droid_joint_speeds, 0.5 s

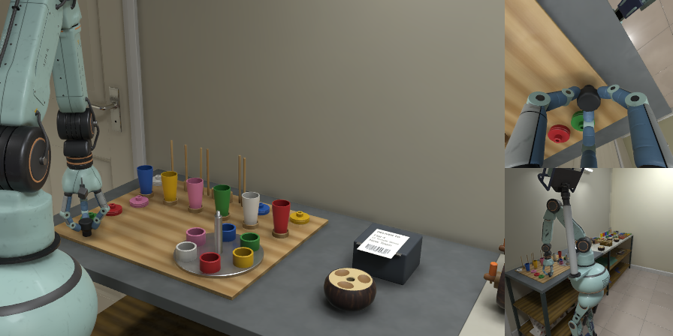R joints -28 27 139 -11 10 -72, 278 152 43, 0 0 -100, -34 94 0, 29, tips 0 -23 146, 20 12 146, -19 11 145. Torso joints 317. Base. Camera -617 -914 683, 79 51 -35, 55 -84 1

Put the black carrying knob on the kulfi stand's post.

[0.15, -0.16, 0.04, 0.10, 0.09, -0.33, 0.90, 0.000, -0.010, 0.005, 0.011, 0.005, 0.007, -0.012, 0.008, 0.009, 0.000, 0.000, 0.000, 0.000]
